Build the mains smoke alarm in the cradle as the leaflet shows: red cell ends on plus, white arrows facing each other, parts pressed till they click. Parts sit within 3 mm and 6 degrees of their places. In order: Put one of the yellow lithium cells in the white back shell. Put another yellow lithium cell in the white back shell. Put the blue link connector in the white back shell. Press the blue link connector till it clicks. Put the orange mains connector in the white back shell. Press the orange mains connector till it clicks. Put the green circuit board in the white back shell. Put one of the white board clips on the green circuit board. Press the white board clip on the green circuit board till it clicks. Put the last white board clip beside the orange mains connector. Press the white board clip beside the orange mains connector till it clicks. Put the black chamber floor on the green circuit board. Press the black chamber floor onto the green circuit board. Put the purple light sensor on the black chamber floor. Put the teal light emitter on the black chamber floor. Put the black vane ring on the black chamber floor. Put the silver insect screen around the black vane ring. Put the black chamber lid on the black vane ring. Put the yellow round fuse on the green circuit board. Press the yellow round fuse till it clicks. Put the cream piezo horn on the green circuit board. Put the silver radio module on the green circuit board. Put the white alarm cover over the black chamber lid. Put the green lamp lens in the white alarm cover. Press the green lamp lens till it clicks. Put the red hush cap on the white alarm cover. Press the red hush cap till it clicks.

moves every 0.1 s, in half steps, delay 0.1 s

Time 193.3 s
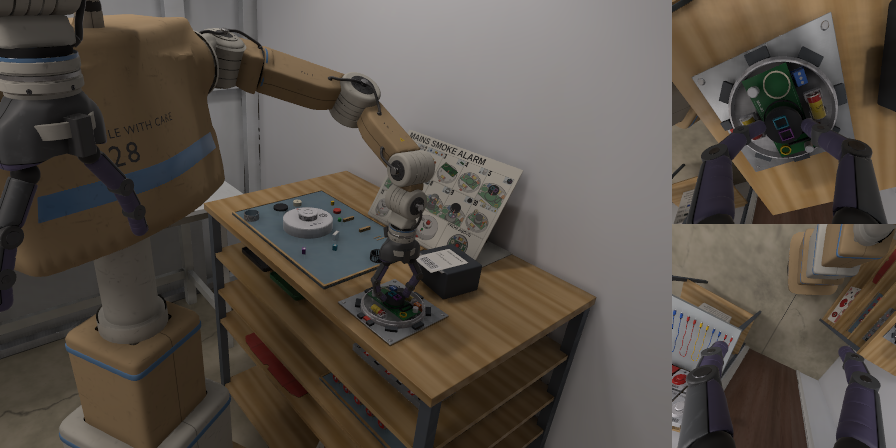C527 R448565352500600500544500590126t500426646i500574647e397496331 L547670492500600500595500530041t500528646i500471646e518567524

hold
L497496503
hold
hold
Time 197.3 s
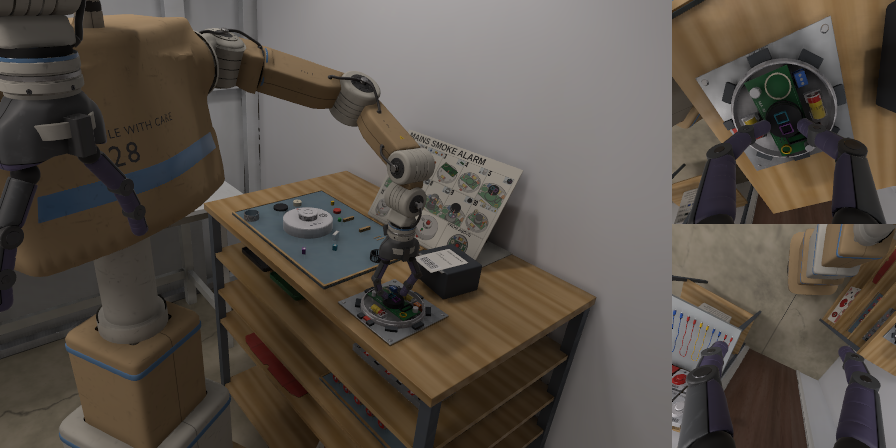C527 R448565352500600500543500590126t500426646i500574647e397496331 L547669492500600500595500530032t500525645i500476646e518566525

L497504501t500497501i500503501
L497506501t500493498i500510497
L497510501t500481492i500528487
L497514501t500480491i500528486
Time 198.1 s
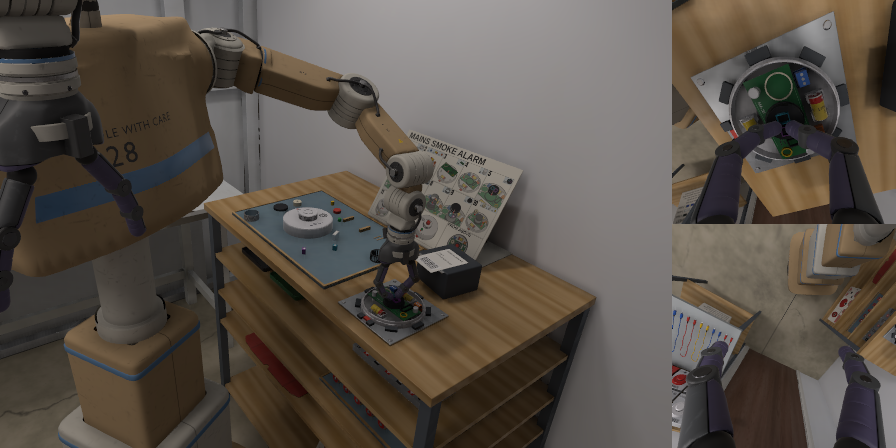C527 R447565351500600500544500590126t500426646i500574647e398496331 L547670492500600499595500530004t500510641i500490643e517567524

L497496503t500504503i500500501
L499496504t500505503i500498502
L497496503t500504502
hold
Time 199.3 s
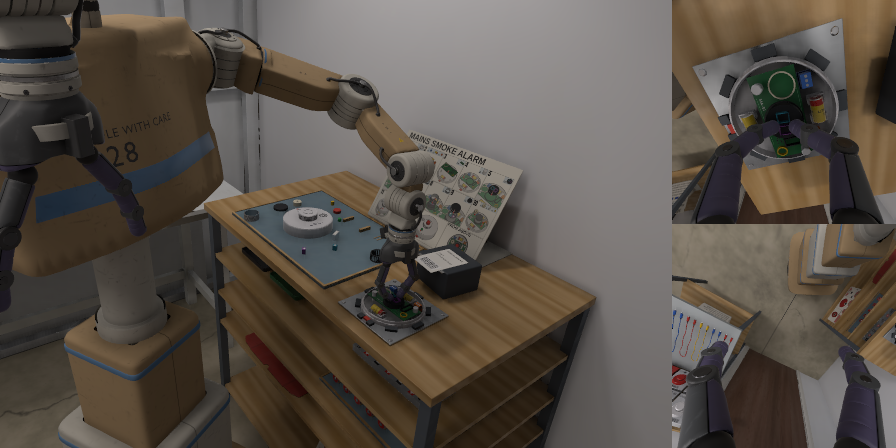C527 R448565351500600500544500590126t500426646i500574647e398496331 L547670491501600499589500545010t500514644i500487645e517568524

L494504504501480503500
L493498506
L493498506500498500500i500498501
Lt500504501i500495501
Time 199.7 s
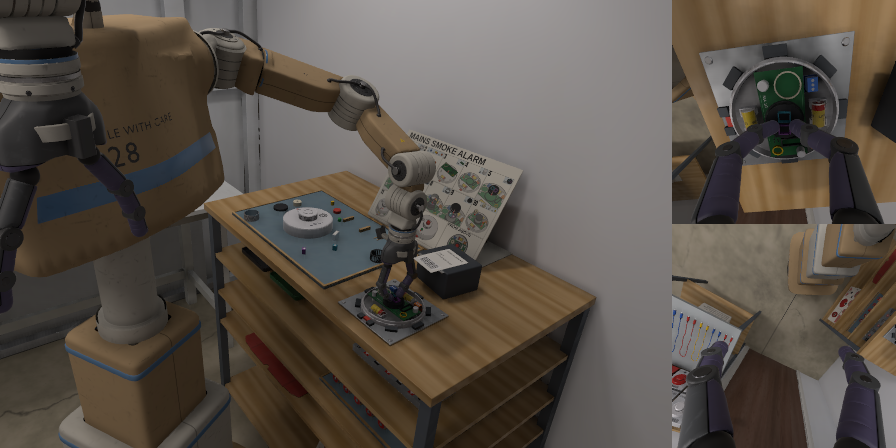C527 R448565352500600500543500590126t500426646i500574647e397496331 L547670492500600500585500553011t500514645i500487646e517568525

L497498503t500504501
hold
L497500501
L496506500
L496512500500498500500
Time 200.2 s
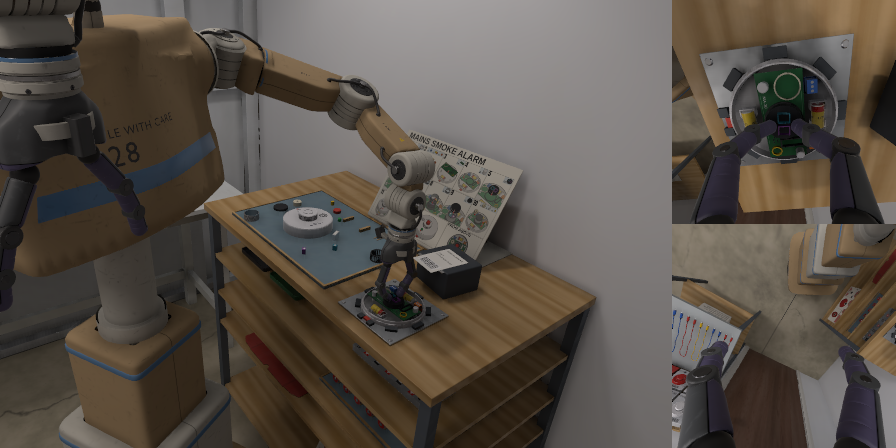C527 R448565352500600500543500590126t500426646i500574647e397496331 L547670492500600500585500553016t500517645i500484646e517568525

L497514501500486500500
L497514501499476502500
L496512500499470502500i500499501
L495512502499470502500t500501501i500501501
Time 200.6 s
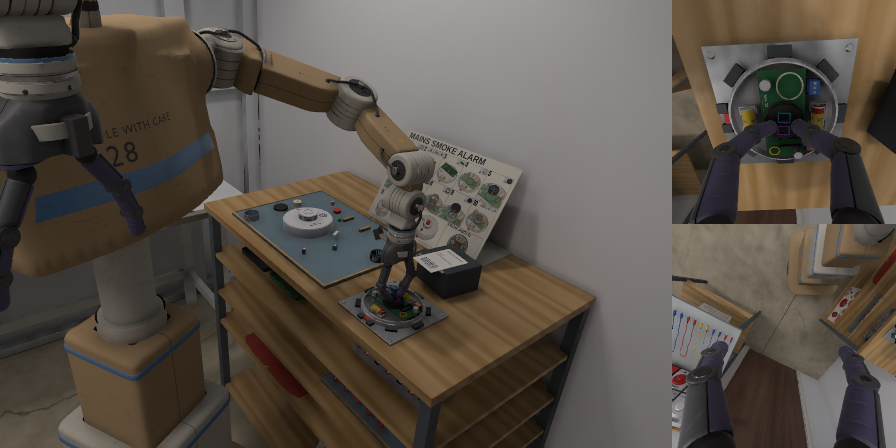C527 R447565351500600500544500590126t500426646i500574647e398496331 L547670492500600500578500563016t500516645i500484645e517569524

L494504504499482502500i500501500
L494498504
L494498504i500499501
L494498504500498500500t500504501i500496501
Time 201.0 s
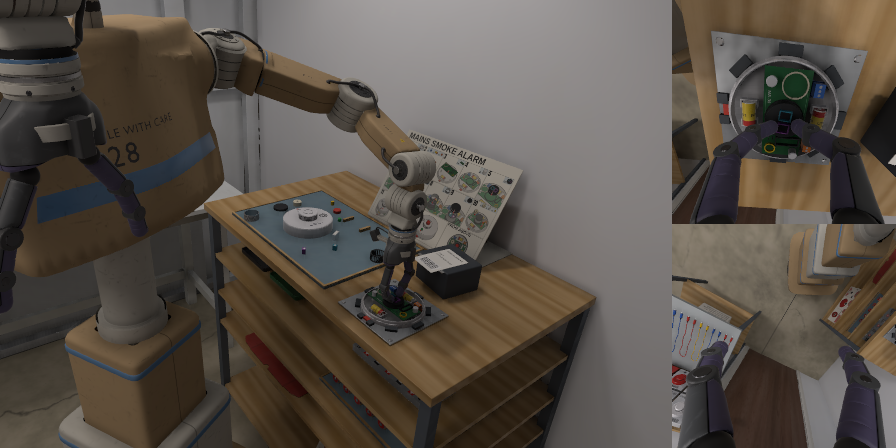C527 R448565351500600500543500590126t500426646i500574647e397496331 L547670492500600500571500571015t500516645i500485645e517569525

Li500496501
Lt500504501i500496501
Lt500503501
Lt500503501i500497501
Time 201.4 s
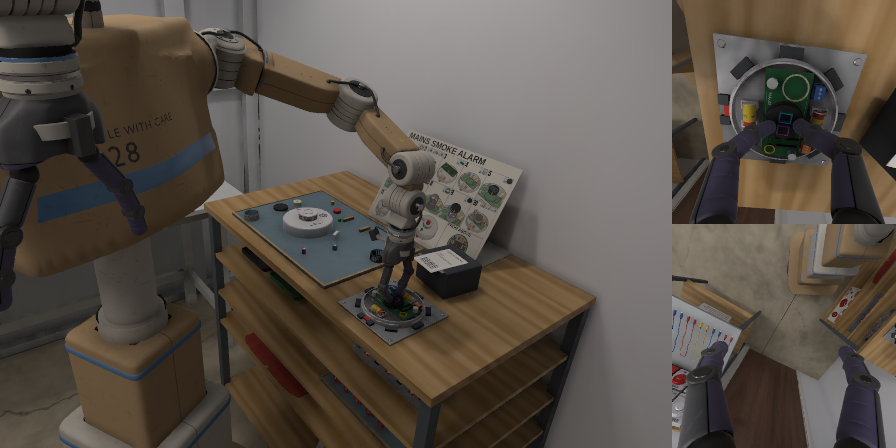C527 R448565352500600500543500590126t500426646i500574647e397496331 L547670492500600500570500572020t500519645i500482646e516569525

Li500497501
L497506501t500503502i500496502
L497512501500498500500t500503502
L497512501500490500500
L497514501500480500500t500504502i500496502
L497514501500476500500
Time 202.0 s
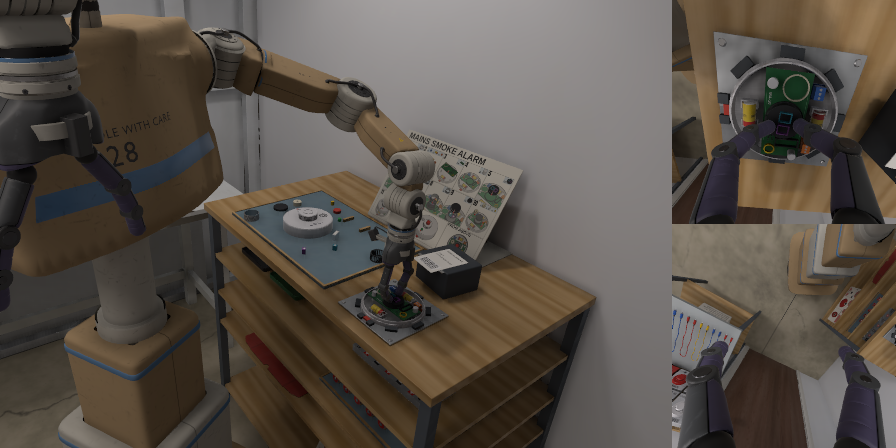C527 R447565351500600500543500590126t500426646i500574647e398496331 L547670492501600500566499575020t500519646i500482646e516570525

L497510503499480502500i500495502
L495504502499488502500
L494498504
Li500495502
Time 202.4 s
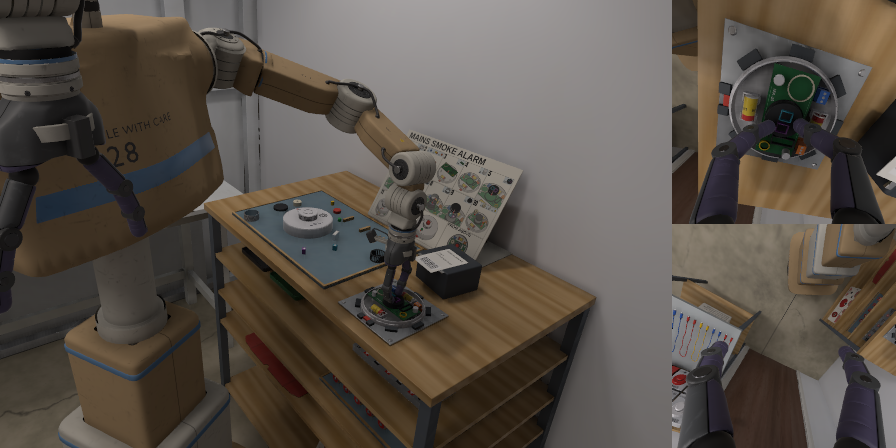C527 R448566351500600500544500590126t500426646i500574647e398496331 L547669492500600500557499582021t500519646i500482646e516570525

hold
hold
hold
L497498501t500502500
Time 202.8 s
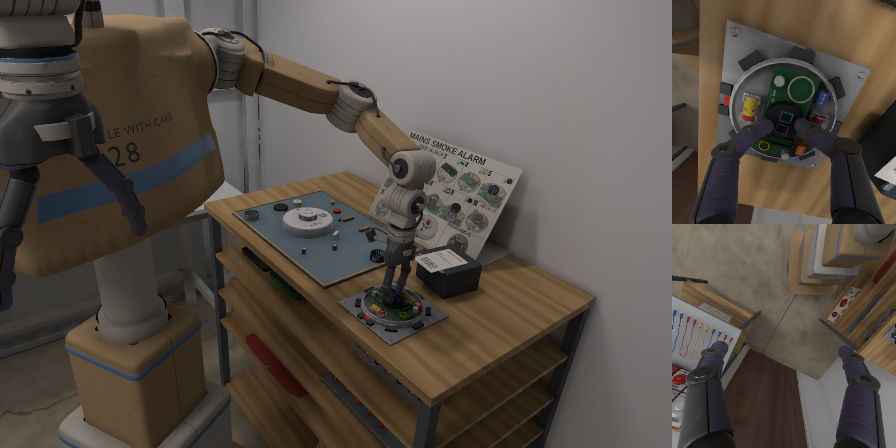C527 R448565352500600500543500590126t500426646i500574647e397496331 L547669492500600500557500582026t500522647i500480647e516570525

hold
Lt500499499i500498500
Lt500498499
L497496501t500498499i500499500
hold
Lt500499500i500501500
hold
Lt500504500i500498499
L498498499
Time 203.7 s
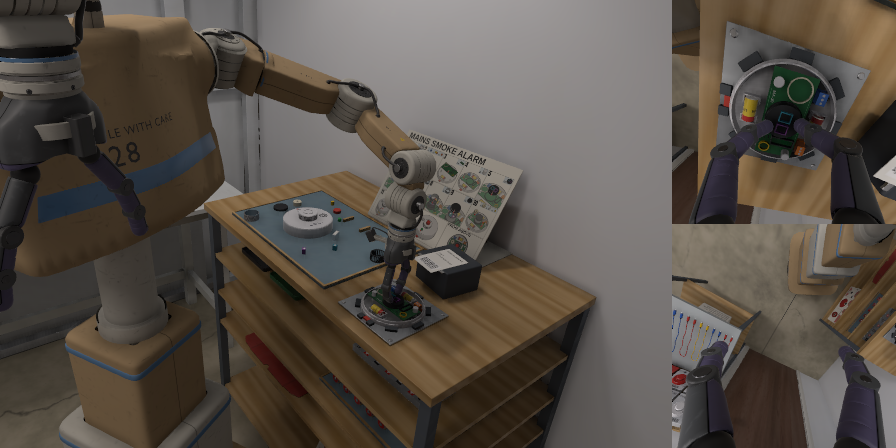C527 R448565352500600500543500590126t500426646i500574647e397496331 L547669492500600500557500582025t500521646i500479647e516570525

L498500499
L496500500
L496496500
L494480504
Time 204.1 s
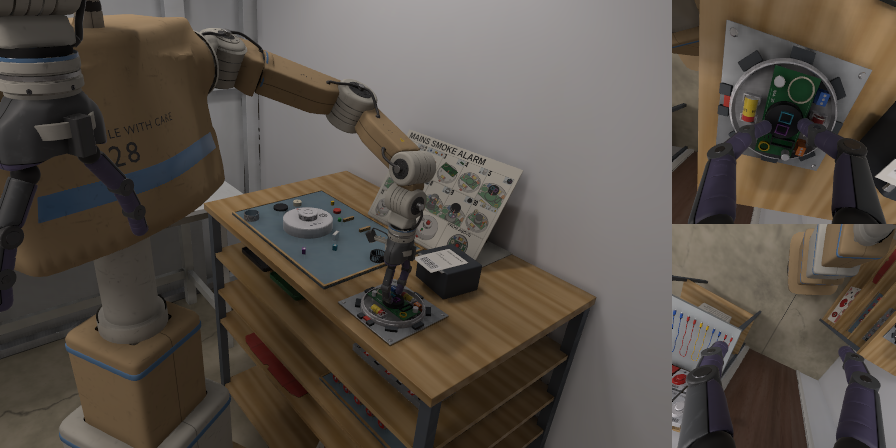C527 R448565352500600500543500590126t500426646i500574647e397496331 L547669492500600500557500582030t500524646i500477646e516570525

L490462509500496500500
L469460531500488500500
L443470560500482500500
L425482581500478500500
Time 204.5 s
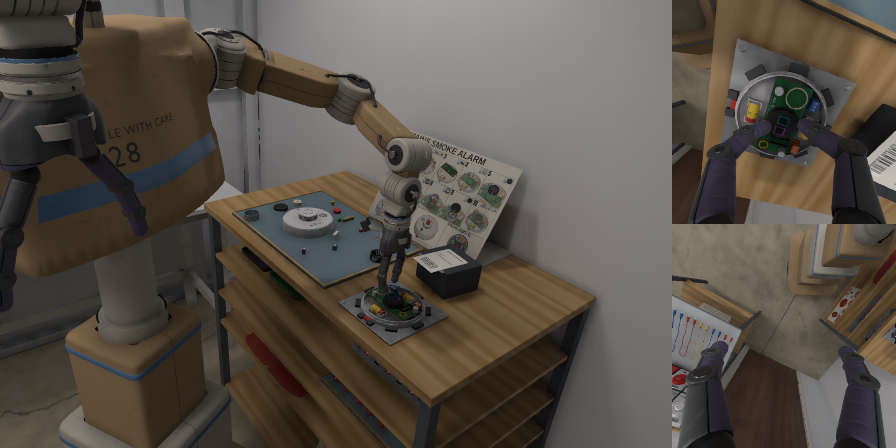C527 R448565351500600500543500590126t500426646i500574647e397496331 L540663499501600501550499586031t500524646i500477646e513566537

L420492587497476501500
L417498588499474502500
L415498590499474502500
L418498587499474502500
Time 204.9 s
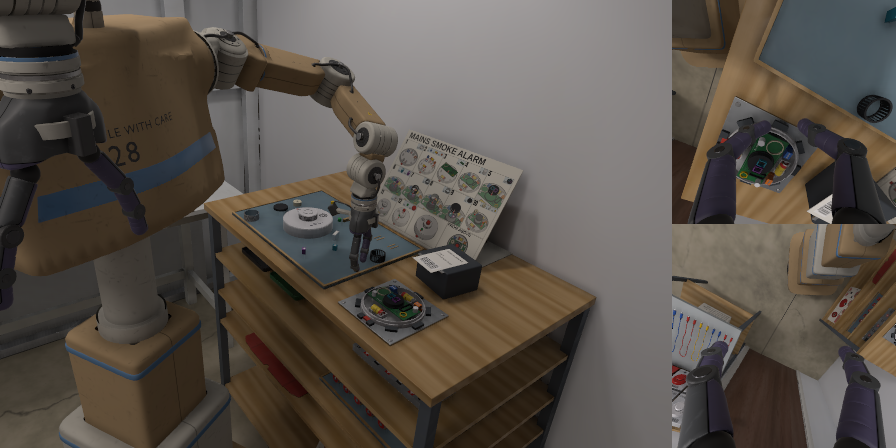C527 R448565352500600500544500590126t500426646i500574647e397496331 L523662518501600500533500594031t500524646i500477646e501562557

L417500588499474502500
L415500588499476502500
L415500590499474502500
L416504586498474499500
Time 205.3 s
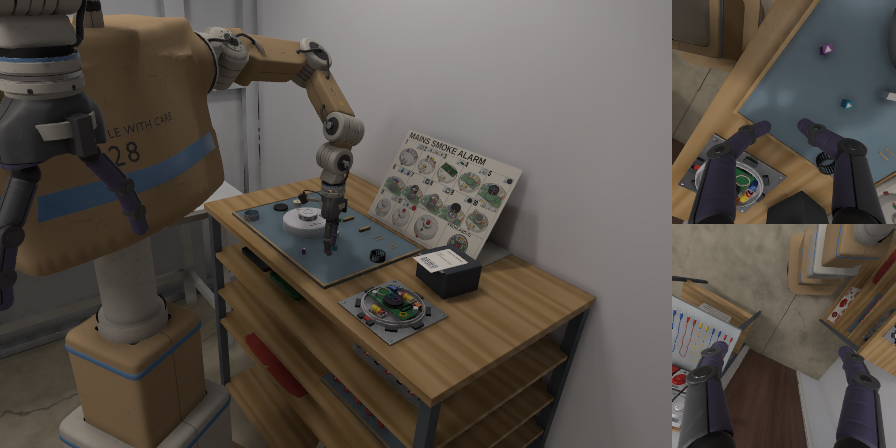C527 R448565352500600500544500590126t500426646i500574647e397496331 L505662537500600500514500599031t500524646i500477646e487553571

L419510583498476499500
L441518561500482500500
L465526536500488500500
L483522517
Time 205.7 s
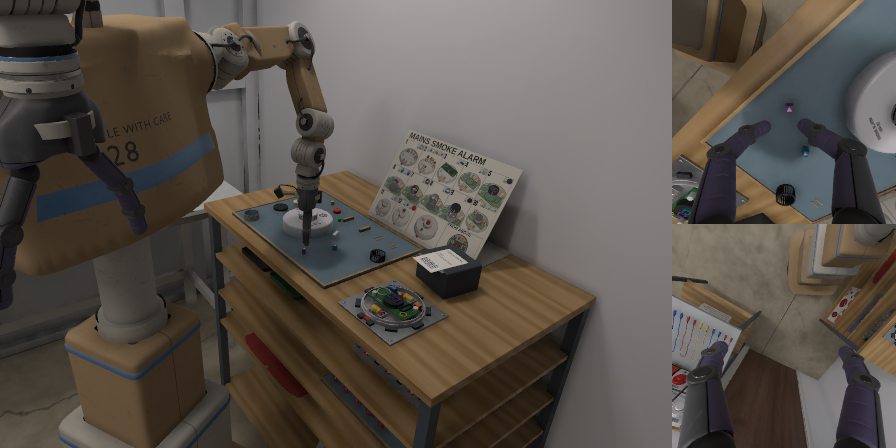C527 R448565352500600500544500590126t500426646i500574647e398496331 L493666550500600500501500600031t500524646i500477646e481547575

L493508506500498500500
hold
hold
hold
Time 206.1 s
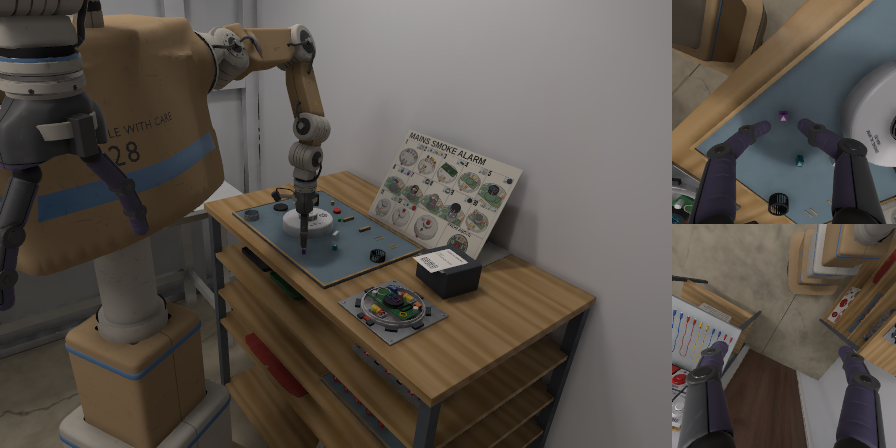C527 R448565352500600500543500590126t500426646i500574647e398496331 L492668551500600500499500600031t500524646i500477646e481548575

hold
L499496497
hold
hold
L497512497t500496500i500503500
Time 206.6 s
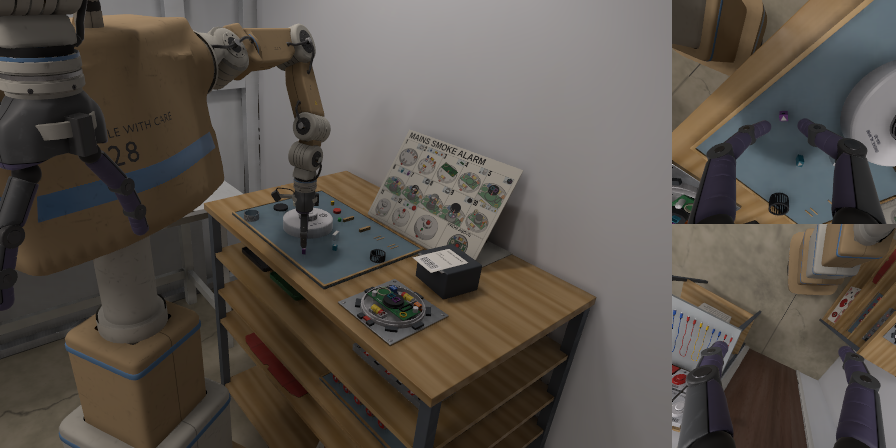C527 R448565352500600500543500590126t500426646i500574647e398496331 L492668551500600500499500600031t500524646i500477646e481548575

L497526497t500495500i500504500
L496528499500502500500t500495500
L498520499t500495500i500504500
L497510501t500495500i500504500
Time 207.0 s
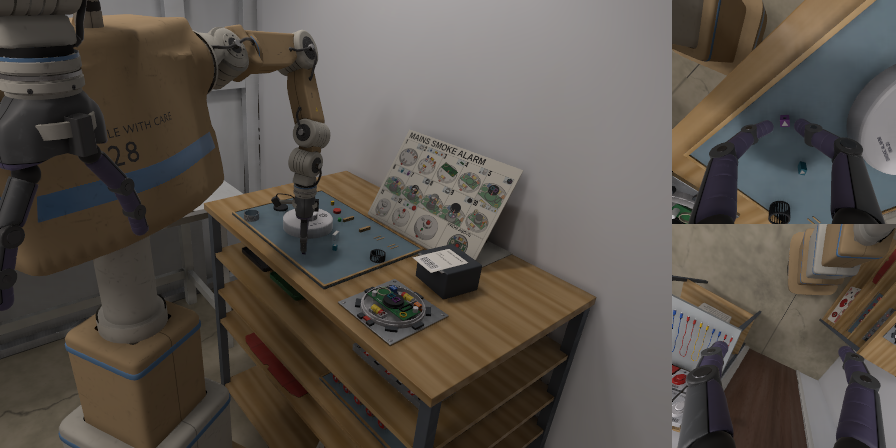C527 R448565352500600500543500590126t500426646i500574647e398496331 L492673551500600500500500600022t500519646i500481646e483552573

L496502499t500495500i500504500
Lt500495500i500504500
Lt500495500i500504500
Lt500495500i500504500
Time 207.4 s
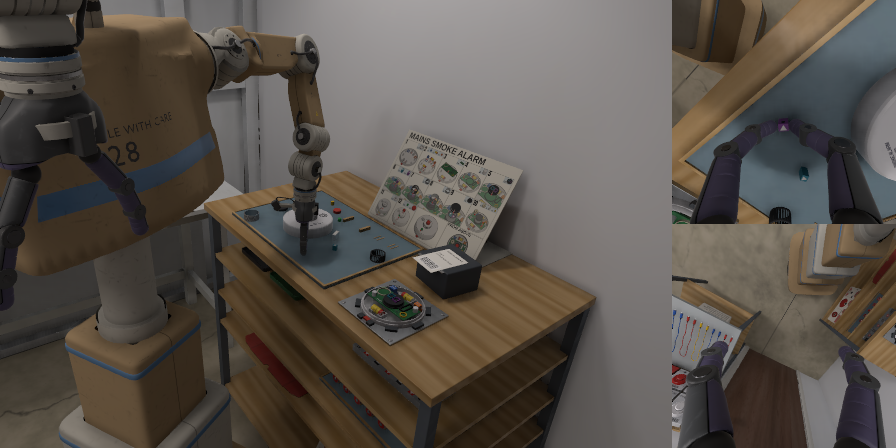C527 R448565352500600500543500590126t500426646i500574647e398496331 L492674551500600500500500600011t500512646i500485646e484553573

Lt500498499i500503499
L498492499t500492496i500513495
L498470499t500487493i500521490
L501448496500502500500t500485493i500523489
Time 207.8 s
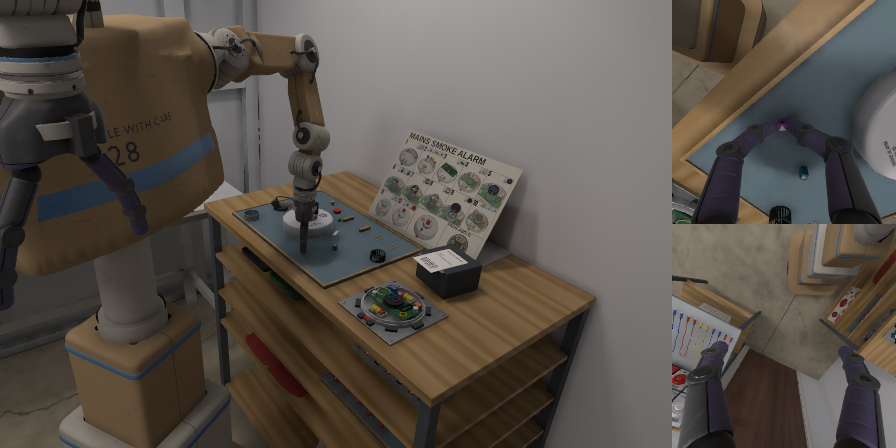C527 R448565352500600500543500590126t500426646i500574647e398496331 L492672551500600500500500600007t500510645i500487646e483551574

L520446475500512500500t500485493i500523489
L542458452500524500500
L564472428500534500500
L579482410500540500500
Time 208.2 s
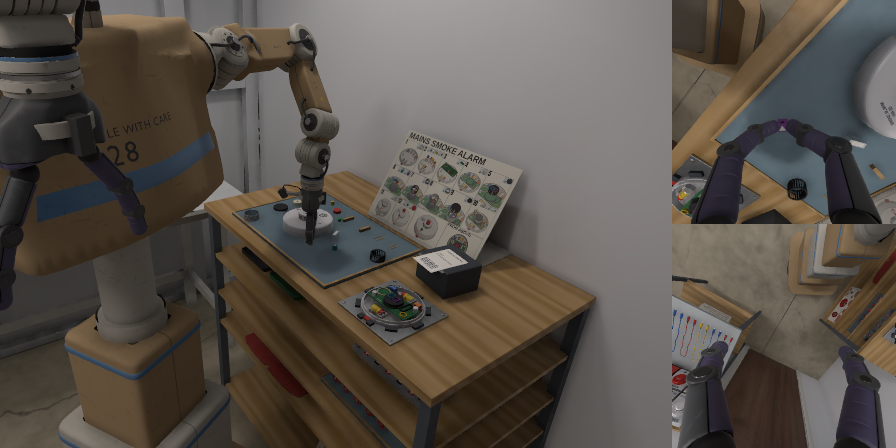C527 R448565352500600500544500590126t500426646i500574647e398496331 L499663544500600500513500599006t500510645i500487646e482548574

L583490405502540501500e569554449
L586492404502542501500e576548435
L589492401500544500500e578540423
L584492402500542500500
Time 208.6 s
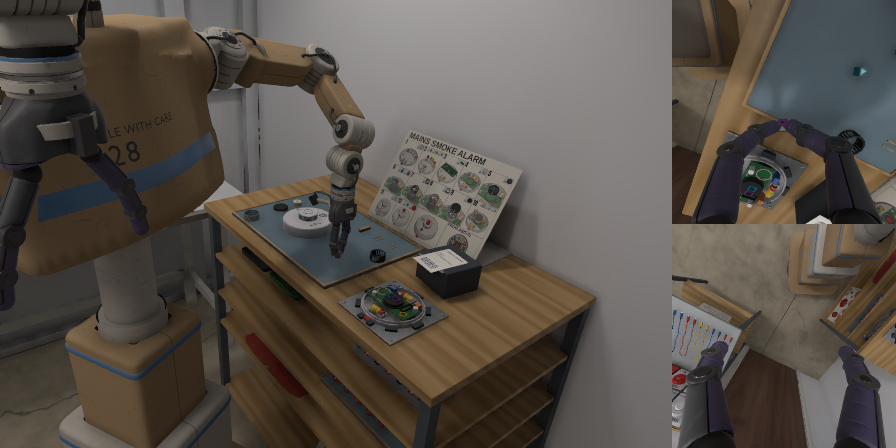C527 R448565352500600500543500590126t500426646i500574647e398496331 L518662524500600499542501591006t500510645i500487646e495558564

L584492402501542498500
L584494402501542498500
L580500406503540499500
L577506409501540498500
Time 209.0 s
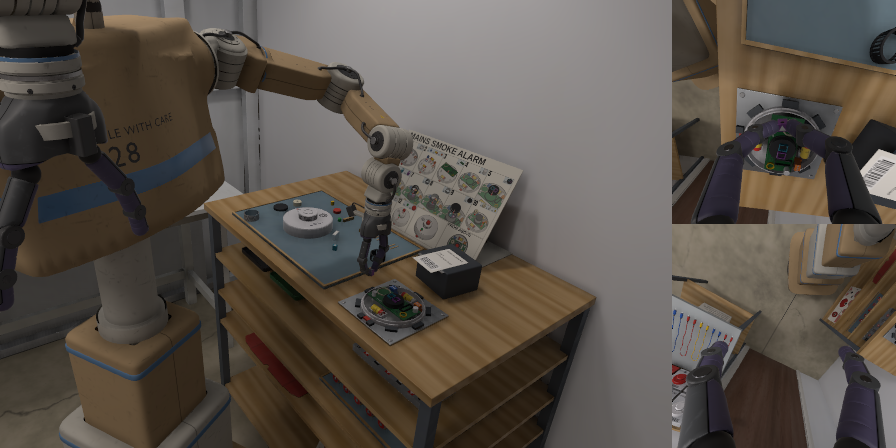C527 R448565352500600500543500590126t500426646i500574647e397496331 L539661500499600500571501570006t500510645i500487646e513566539

L557518434501530498500
L531526463501520496500
L512518485
hold
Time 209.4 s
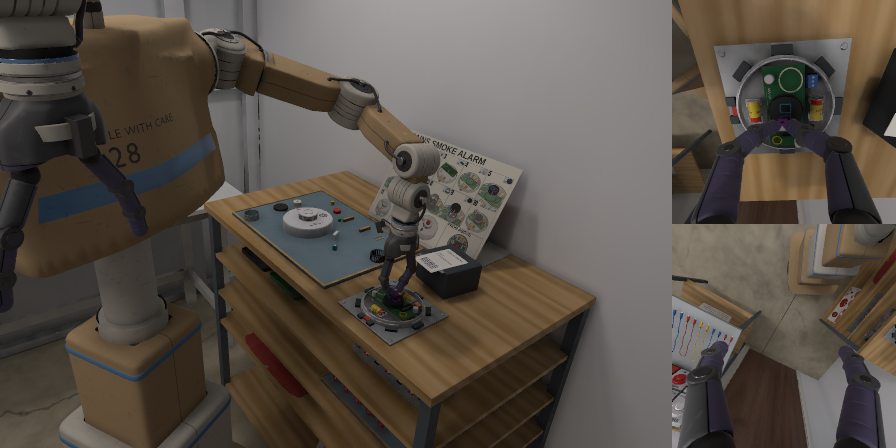C527 R448565351500600500543500590126t500426646i500574647e397496331 L548666490499600500582500558006t500510645i500487646e517569524

hold
hold
hold
hold
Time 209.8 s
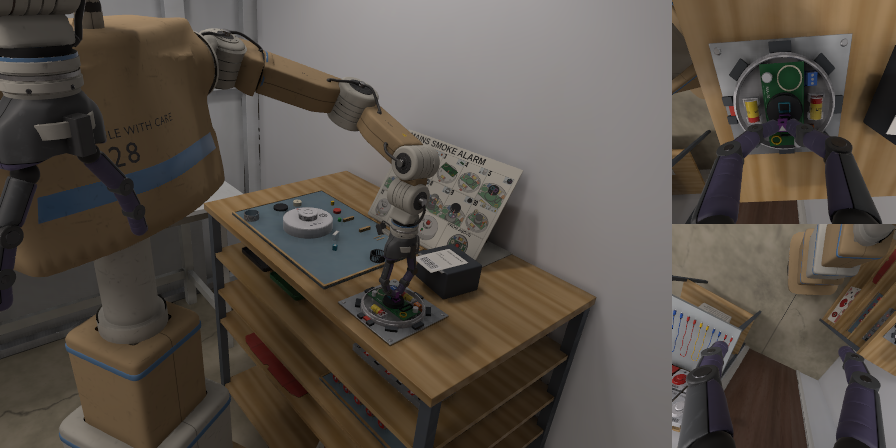C527 R448565352500600500544500590126t500426646i500574647e397496331 L548666490500600500582500558006t500510645i500487646e517569525

L497498501
hold
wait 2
L499500502
L501502503499502502500
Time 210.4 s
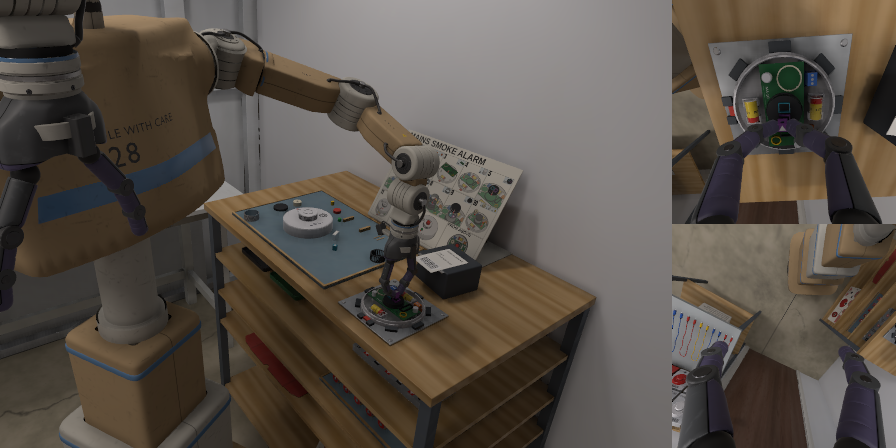C527 R448565352500600500543500590126t500426646i500574647e397496331 L548666490500600500582500558006t500510645i500487646e517569524

L499504502
L499506502
L497508501
L496510500
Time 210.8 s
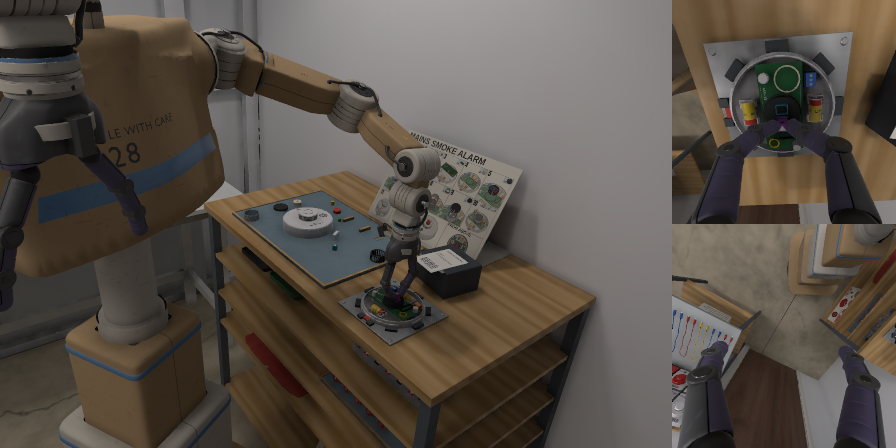C527 R448565352500600500543500590126t500426646i500574647e397496331 L548668491499600500582501557006t500510645i500487646e517570524

L496510500
L497496501
hold
hold
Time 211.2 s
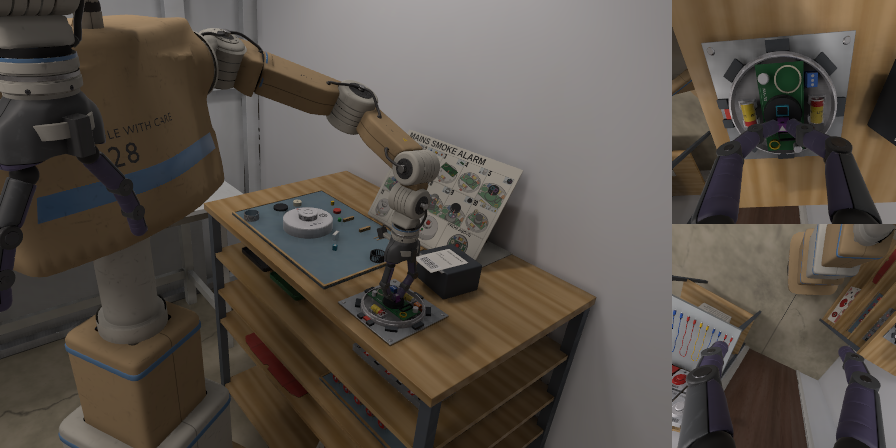C527 R448565352500600500543500590126t500426646i500574647e397496331 L548669491499600500582501557006t500510645i500487646e517570523

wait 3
Lt500487494i500521490
Lt500494497i500510496
Lt500501500i500499500
Lt500502500i500497500
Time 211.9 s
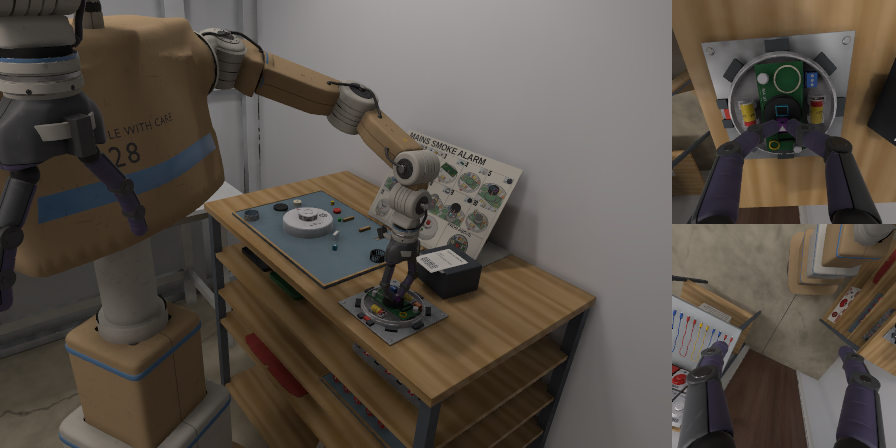C527 R448565352500600500543500590126t500426646i500574647e397496331 L548669491499600500582501557008t500511646i500486646e517570523

Lt500504500i500496500
Lt500512500i500490500
hold
Li500495500
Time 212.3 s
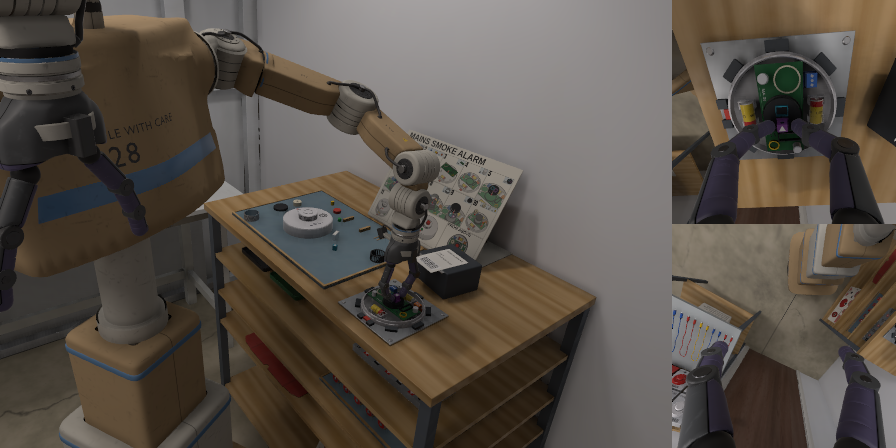C527 R448565352500600500543500590126t500426646i500574647e397496331 L548669491499600500582501557027t500522646i500478646e517570523

hold
L497480501498498499500
L497456503498494499500
L486452520500478500500
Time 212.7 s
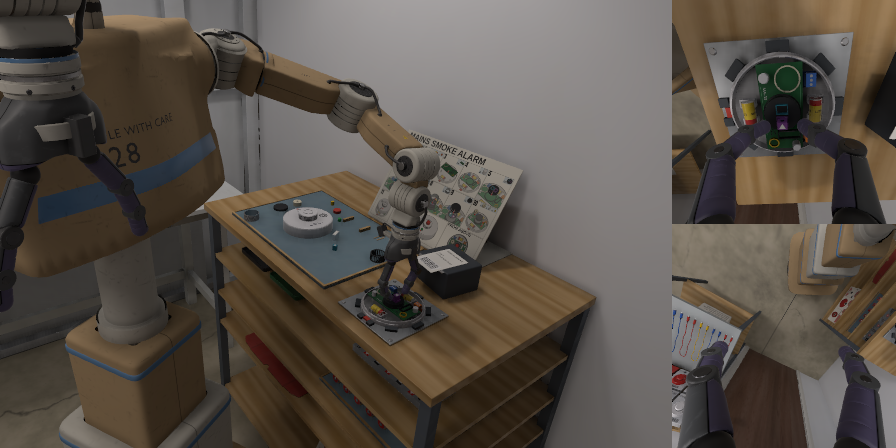C527 R448565352500600500543500590126t500426646i500574647e397496331 L548665491500600499581501559031t500524646i500477646e517568526

L474464546502454501500
L465478564500440500500
L460488572500434500500
L458496576500432500500
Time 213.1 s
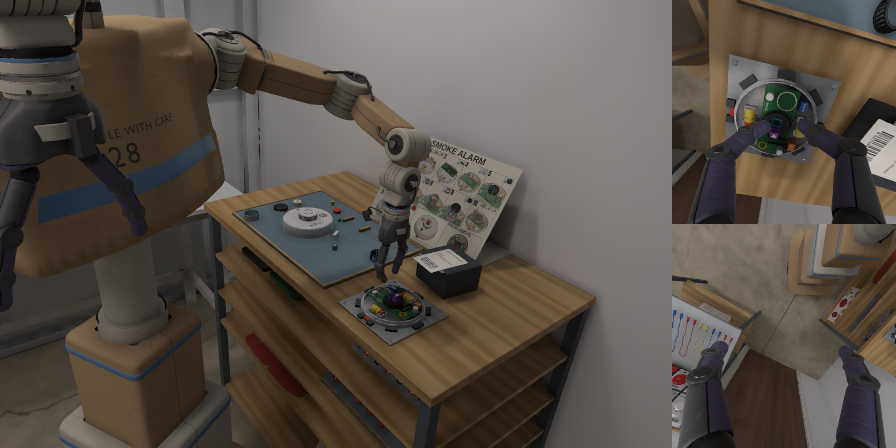C527 R448565352500600500543500590126t500426646i500574647e397496331 L542660503501600500551500586031t500524646i500477646e512566541

L459500574499430502500
L460500572499432502500
L459502574500432500500
L458502576500432500500
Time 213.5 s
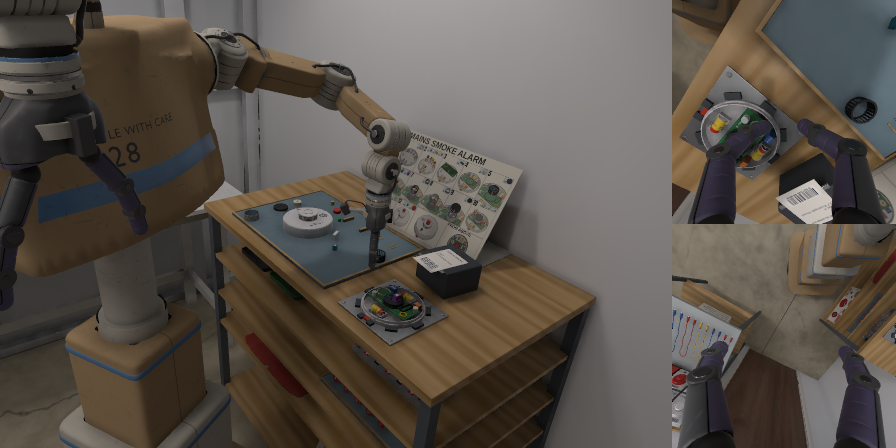C527 R448565352500600500544500590126t500426646i500574647e397496331 L534660517500600500509500600031t500524646i500477646e506565551

L458502576500430500500
L460500572500432500500
L460500572500434500500
L458502572500432500500
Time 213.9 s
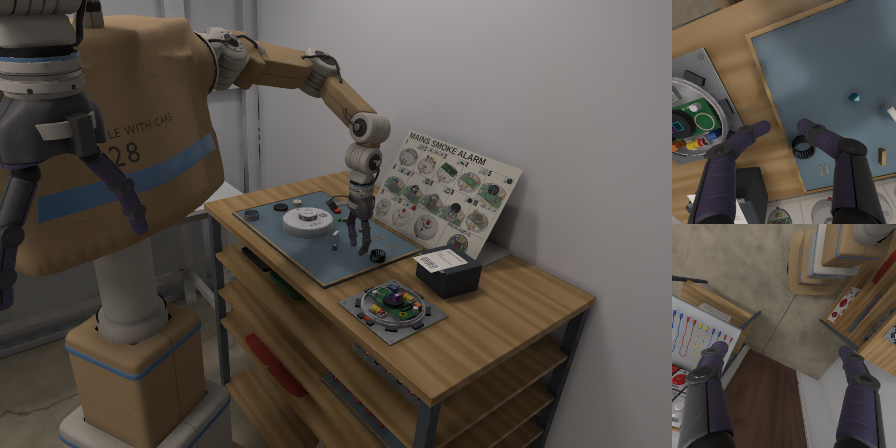C527 R448565352500600500544500590126t500426646i500574647e397496331 L525661535500600501453500588031t500524646i500477646e494559565

L457504574500430500500
L460506572498432499500
L460510572498434499500
L465520559500442500500
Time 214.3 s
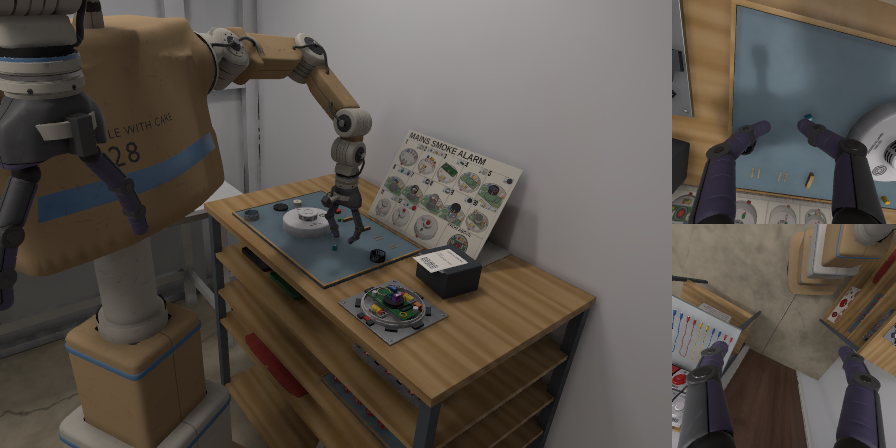C527 R448565352500600500543500590126t500426646i500574647e397496331 L517663550500600501418500558031t500524646i500477646e488553570

L477528538500456500500
L487522523500474500500
L493508508500488500500
hold
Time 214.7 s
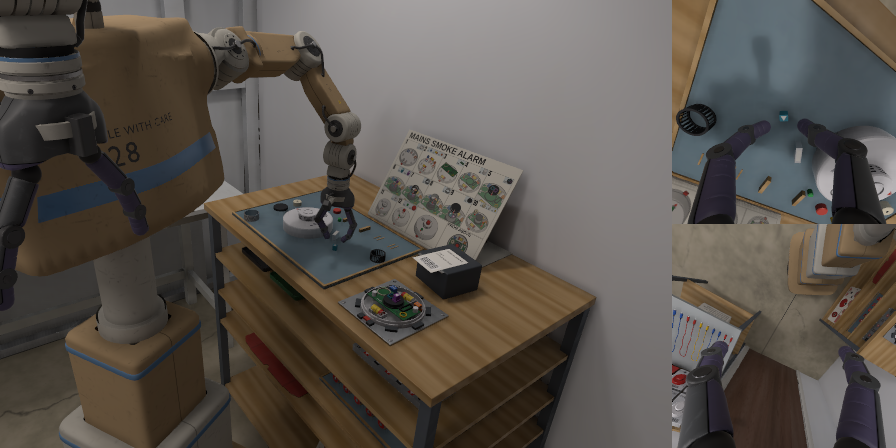C527 R448565352500600500544500590126t500426646i500574647e398496331 L513668557500600500406499533031t500524646i500477646e485552572

hold
hold
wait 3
L499496497
hold
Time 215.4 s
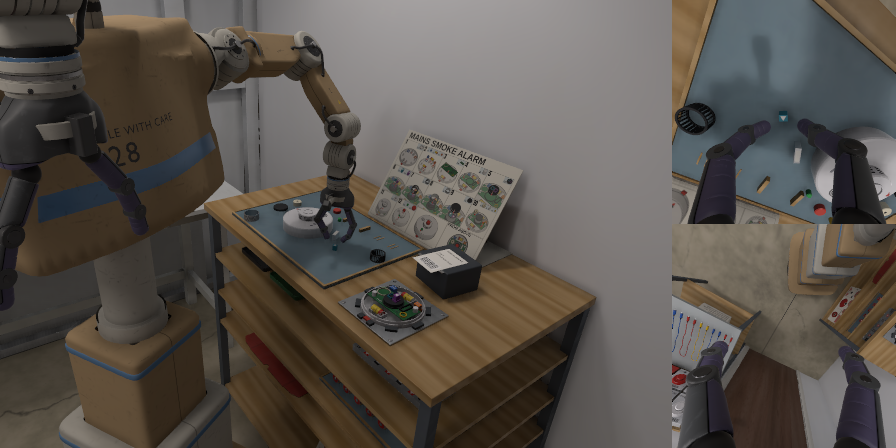C527 R448565352500600500543500590126t500426646i500574647e398496331 L513668557500600501405500533031t500524646i500477646e485552572

hold
L498512499500504500500t500498500i500501500
L497526501500506500500t500496500i500504500
L497528501t500496500
